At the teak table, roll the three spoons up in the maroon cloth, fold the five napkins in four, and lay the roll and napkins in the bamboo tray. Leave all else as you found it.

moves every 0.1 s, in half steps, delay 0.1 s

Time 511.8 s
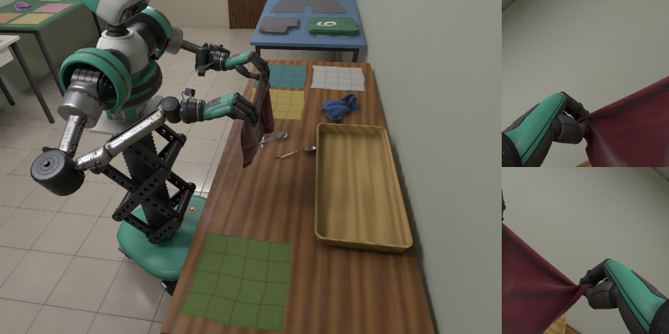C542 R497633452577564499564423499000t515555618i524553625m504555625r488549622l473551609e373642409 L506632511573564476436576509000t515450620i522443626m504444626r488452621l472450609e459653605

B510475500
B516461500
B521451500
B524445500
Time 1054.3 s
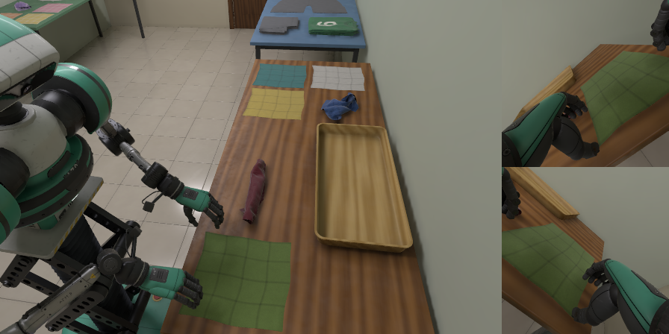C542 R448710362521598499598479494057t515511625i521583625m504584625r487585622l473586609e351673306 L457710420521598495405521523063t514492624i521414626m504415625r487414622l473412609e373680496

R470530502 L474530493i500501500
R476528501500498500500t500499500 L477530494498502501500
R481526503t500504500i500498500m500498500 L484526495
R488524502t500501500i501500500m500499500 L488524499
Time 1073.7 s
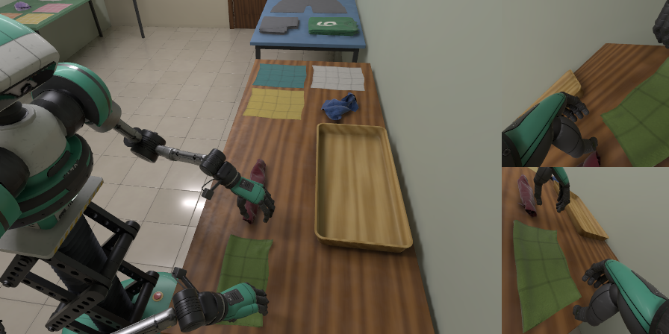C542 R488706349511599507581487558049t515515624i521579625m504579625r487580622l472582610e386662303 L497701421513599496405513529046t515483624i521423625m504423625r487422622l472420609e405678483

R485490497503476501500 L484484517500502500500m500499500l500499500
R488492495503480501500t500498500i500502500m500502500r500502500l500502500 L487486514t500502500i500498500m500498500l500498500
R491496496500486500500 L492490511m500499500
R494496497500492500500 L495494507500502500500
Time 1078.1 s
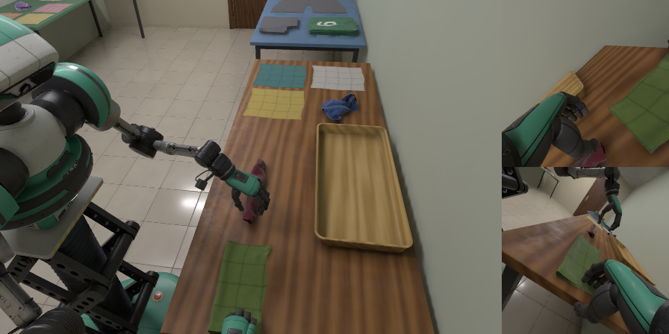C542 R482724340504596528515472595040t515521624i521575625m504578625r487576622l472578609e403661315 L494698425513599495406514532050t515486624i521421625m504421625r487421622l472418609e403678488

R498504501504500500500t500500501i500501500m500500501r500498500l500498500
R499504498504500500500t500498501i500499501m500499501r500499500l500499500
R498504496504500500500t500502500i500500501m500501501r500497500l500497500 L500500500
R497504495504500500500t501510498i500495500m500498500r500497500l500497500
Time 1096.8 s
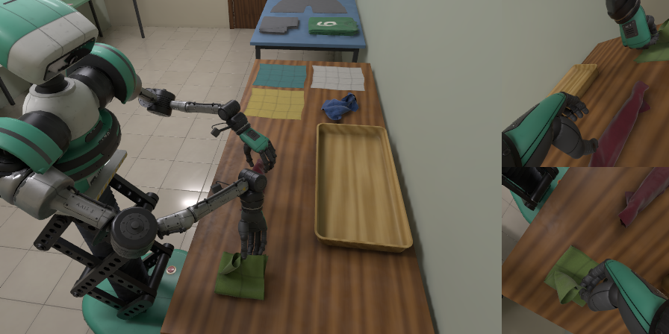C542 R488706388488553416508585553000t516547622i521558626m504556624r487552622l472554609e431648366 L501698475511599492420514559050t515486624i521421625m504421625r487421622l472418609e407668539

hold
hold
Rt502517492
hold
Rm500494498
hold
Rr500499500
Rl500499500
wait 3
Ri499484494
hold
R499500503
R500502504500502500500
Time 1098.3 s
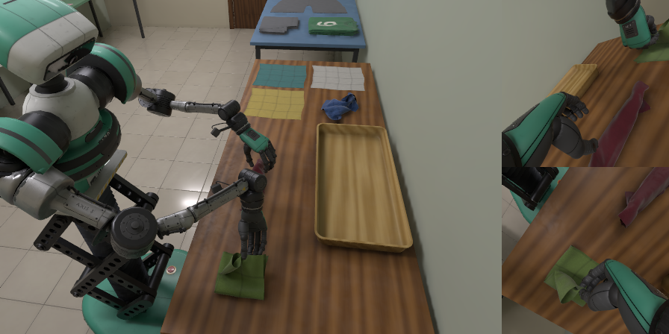C542 R488706388488553416508585553000t515547622i521558626m504555625r487551622l472553609e431648366 L501698475511599492420514559050t515486624i521421625m504421625r487421622l472418609e407668539

R499506507500504500500
R501510511500504500500
R500510513500506500500
R500512513500506500500
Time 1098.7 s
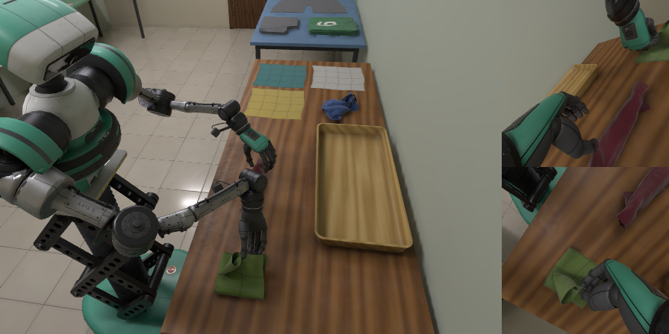C542 R488707389486553416509585552000t515547622i521558626m504555625r487551622l472553609e431648367 L501698475511599492420514559050t515486624i521421625m504421625r487421622l472418609e407668539

R501512515500506500500
R502512512500506500500
R502512512500506500500
R501512511502506499500
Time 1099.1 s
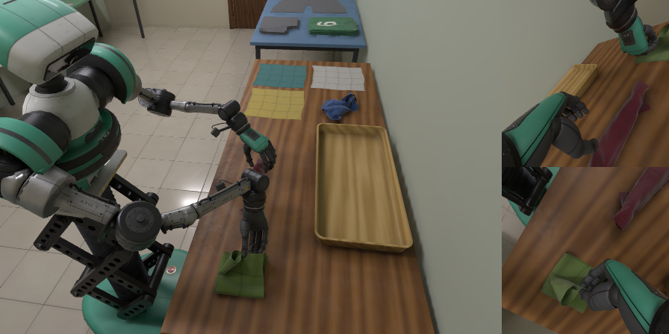C542 R488709392482553417511585552000t515547622i521558626m504555625r487551622l472553609e432649371 L501698475511599492420514559050t515486624i521421625m504421625r487421622l472418609e407668539

R501512511502506499500
R501512511504506498500
R501512511504506498500
R500512509504504498500
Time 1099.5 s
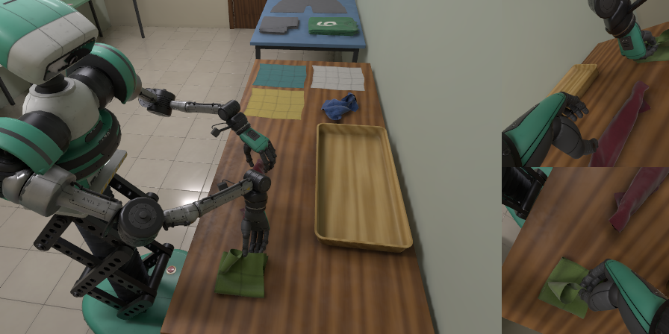C542 R489712394479554419514584552000t515547622i521558626m504555625r487551622l472553609e432650374 L501698475511599492420514559050t515486624i521421625m504421625r487421622l472418609e407668539

R501508506502504499500
R500506504502502499500
R501502502
hold
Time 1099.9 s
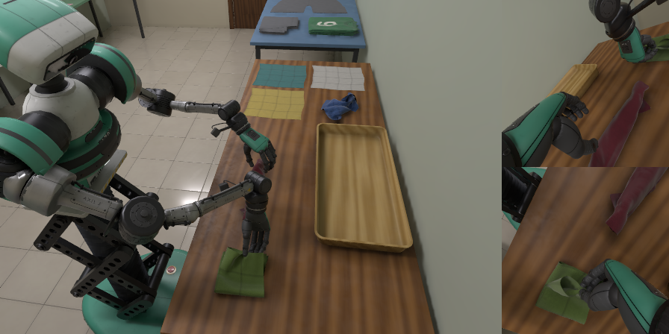C542 R489714396477555420516583553000t515547622i521558626m504555625r487551622l472553609e432650376 L501698475511599492420514559050t515486624i521421625m504421625r487421622l472418609e407668539

hold
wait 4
R499498498t502514494i499486495m500496498r500501500l500501500
R499494498t501502499i500494497m500500499r500505500l500505500
R498492496t500492502i500499499m500502500r500507500l500506500
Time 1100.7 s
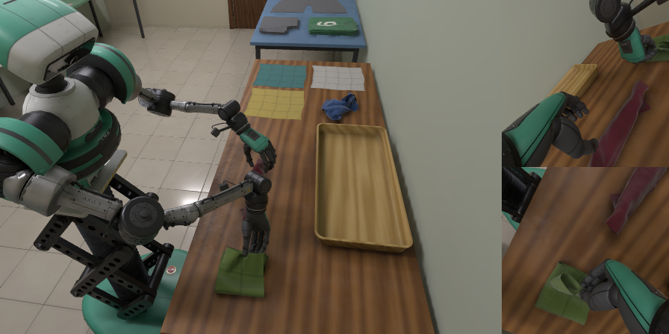C542 R489714396477556420516583553000t515546622i521558626m504555625r487551622l472553609e432650376 L501698475511599492420514559050t515486624i521421625m504421625r487421622l472418609e407668539

R498492496t500484502i500505499m500507500r500511500l500509500
R498492496t500488503i500501500m500503501r500504500l500505500
R499492498t500488501i500507500m500507500r500507500l500508500
Rt500497500i500502500m500502500r500502500l500504500
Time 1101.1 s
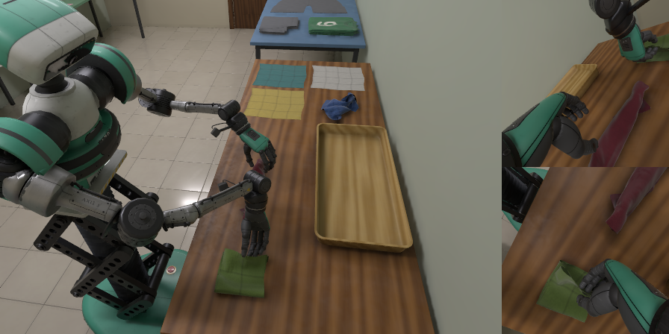C542 R489713395477556420516583553012t515533625i521560625m504560625r487560622l472562609e432650374 L501698475511599492420514559050t515486624i521421625m504421625r487421622l472418609e407668539

R500494500t500495500i500506500m500506500r500506500l500507500
R500494504503502501500t500499500i500502500m500501500r500502500l500502500
R502494508t500496500i500504500m500504500r500504500l500504500
R502496512504500498500t500498500i500501500m500502500r500502500l500501500
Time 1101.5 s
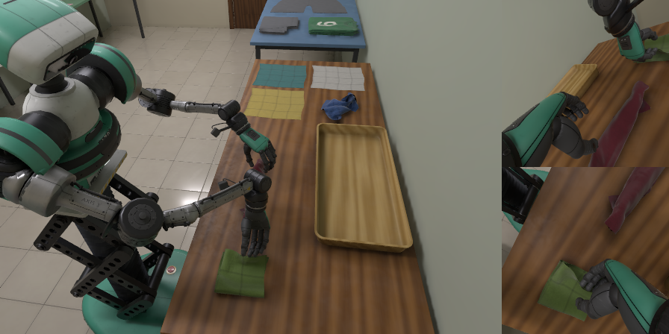C542 R489712396476557421516583554021t515529625i521565625m504565625r487565622l472568609e432650374 L501698475511599492420514559050t515486624i521421625m504421625r487421622l472418609e407668539

R503496514505500497500t500497500i500503500m500503500r500503500l500503500
R502496517506500499500r500502500
R502496517508500498500t500497500i500503500m500502500r500503500l500503500
R502496517508500498500m500502500
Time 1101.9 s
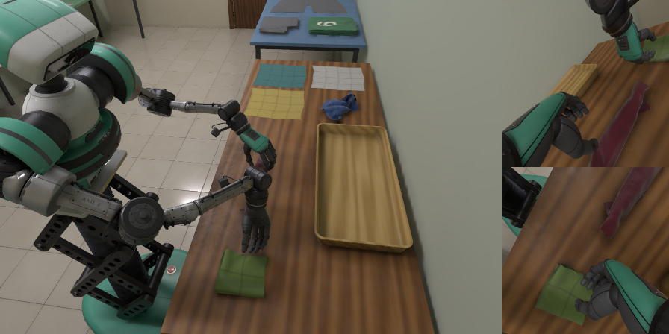C542 R489711399477559423517580557026t515526625i521568625m504568625r487568622l472570609e432650375 L501698475511599492420514559050t515486624i521421625m504421625r487421622l472418609e407668539

R503496514508500498500t500498500i500502500m500502500r500502500l500502500
R503494514508500498500t500498500i500502500m500502500r500502500l500502500
R502488512512500496500m500502500e501494484
R501484511513502495500t500498500i500502500m500502500r500502500l500502500
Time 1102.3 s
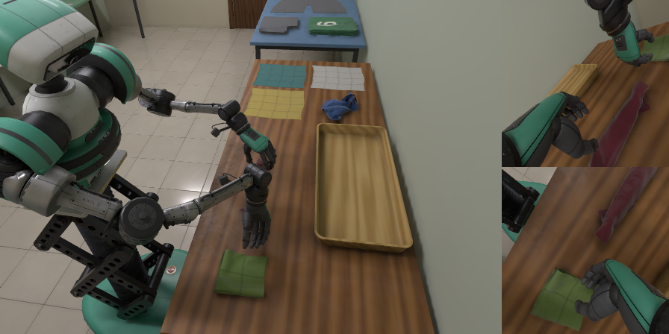C542 R490710402478564427518577562031t515524625i521570625m504570625r487571622l472573609e432650375 L501698475511599492420514559050t515486624i521421625m504421625r487421622l472418609e407668539

R501476506517506493500
R499474507520508492500t500498500i500502500m500502500r500502500l500502500
R499470507522510491500i500501500
R499468507523510492500t500498500i500501500
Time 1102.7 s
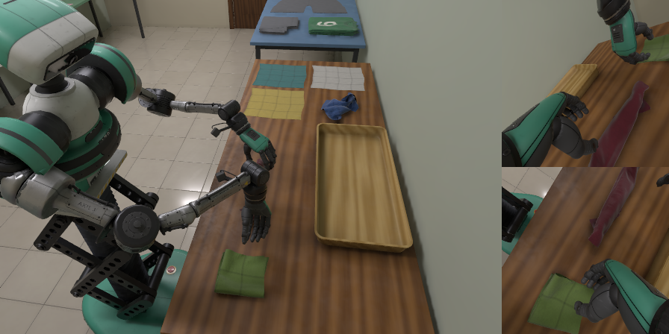C542 R490706404479574436524567570035t515522625i521572625m504572625r487573622l472575609e431649369 L501698475511599492420514559050t515486624i521421625m504421625r487421622l472418609e407669539

R501468506521510493500m500501500r500501500
R500474504518510495500t500498500i500502500m500501500r500501500l501502500
R499480503513508495500m500501500
R499486503510504497500i500501500
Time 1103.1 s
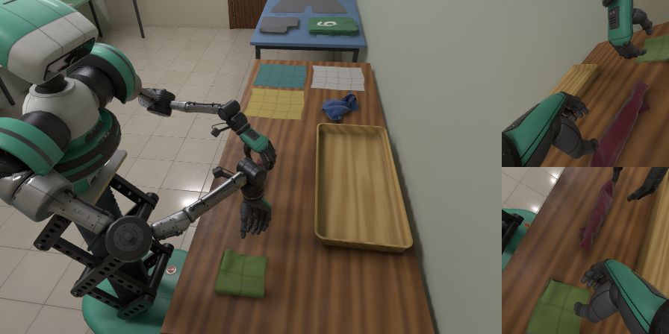C542 R490700406479583448532556576038t515520625i521574625m504574625r487574622l472576609e429650363 L501698475511599492420514559050t515486624i521421625m504421625r487421622l472418609e407669539

R500492500
hold
hold
R497500499502502499500t500499500m500501500r500501500 Lr500499500
R495498498504506498500t500498500i500501500m500502500r500502500l500501500 L496500497t500501500i500499500m500499500
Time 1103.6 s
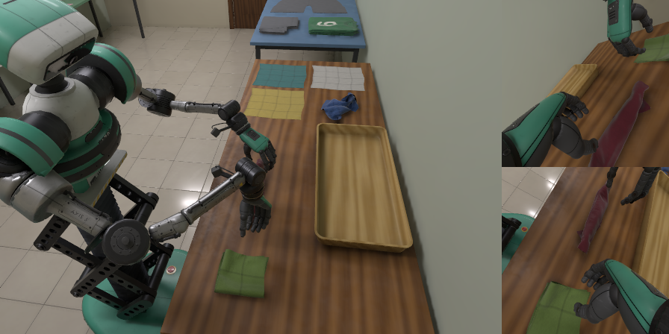C542 R490699406479585451534553578039t515520625i521574625m504574625r487574622l473577609e428651361 L501698475511599492420514559050t515486624i521421625m504421625r487421622l472418609e407669539

R490498494507510496500 L490500494499498498500
R486498491510516493500i500502500r500502500l500502500 L485500492499496498500r500499500l500499500
R483498489513520491500m500501500 L482502491499494498500
R478498489515522490500t500498500i500502500m500501500l500502500 L478502489500494500500t500501500
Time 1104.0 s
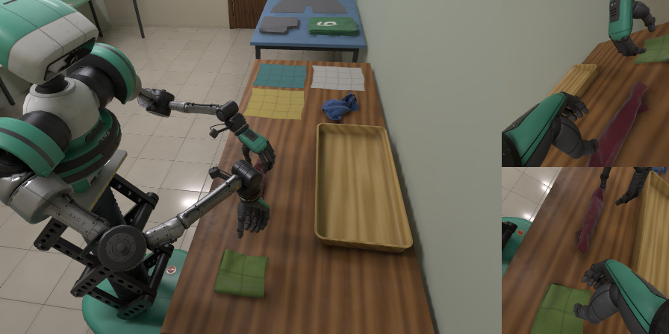C542 R489699405478587456540549577043t515518624i521575625m504576625r487576622l473578609e426652357 L499698474512599492420515558052t515486624i521420625m504420625r487420622l472418609e406669539

R476498488517526489500r500501500 L475504486500492500500
R473500487519528488500m500502500r500501500 L472502485499492498500i500499500m500499500r500499500
R472498485518530486500m500501500 L469504484499492498500
R471498484518530486500t501499500i500501500m500502500r500502500l500501500 L467504484499490498500t500501500l500499500
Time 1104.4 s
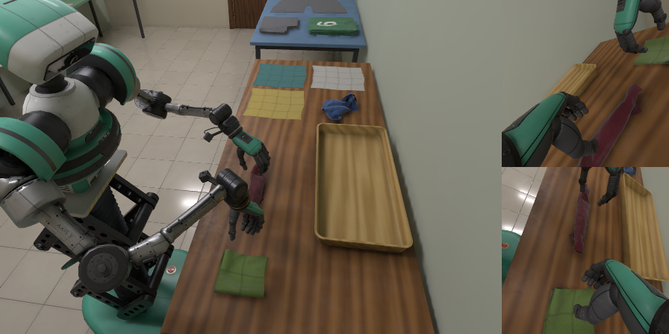C542 R484699403479593470557536574046t514516624i521577625m504577625r487577622l473580609e417657349 L495699471513599492417515553053t515487624i521420625m504420625r487419622l472417609e402671538

R470498486518530486500 L463504481499490498500
R468500487518530486500t500498500i500502500l500502500 L463504481499490498500i500499500m500499500r500499500
R469498489513528486500 L463504481500488500500
R472498490511528487500t500498500i500502500m500501500r500501500l500502500 L461506482500488500500t500501500l501499500
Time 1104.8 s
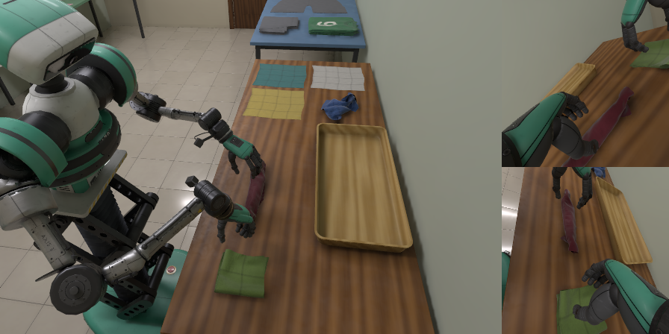C542 R478699401484598486574521563048t515515624i521578625m504579625r487579622l473581609e405660340 L488699468515599492414517547054t515488624i521419625m504419625r487419622l472416609e396673537

R473500492510528488500 L460506480499488498500
R471502492507528487500m500502500r500502500 L460506480499488498500i500499500m500499500r500499500
R468504494506528486500t500499500l500501500 L462504479499488498500
R466504495506530486500t500498500i500501500r500502500l500501500 L463504481499490498500t500501500
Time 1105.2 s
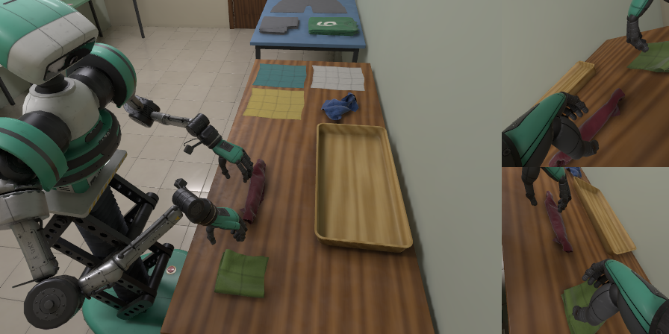C542 R473699400492600495587510549051t515514624i521580625m504580625r487580622l473583609e395662334 L480700464517598493410518539055t515488624i521418625m504418625r487418622l473415609e389677534

R463506494505532484500 L466506482501490497500
R464508496504534482500i500502500m500501500l500501500 L466506482501490497500i500499500m500499500r500499500l500499500
R464508496504534482500t500499500r500501500 L468504483500490500500
R464508496504532482500t500499500i500502500m500502500r500502500l500502500 L469504484500492500500t500501500
